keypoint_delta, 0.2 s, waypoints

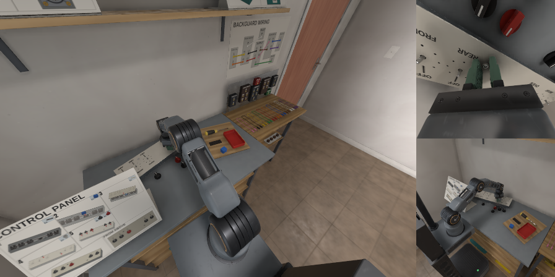R -246 678 602, -1 100 0, 1 0 -100, 17. Base. Camera 750, 0 71 71, 100 0 0

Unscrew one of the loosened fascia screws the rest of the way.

R500500499519500497481500507 B500500500
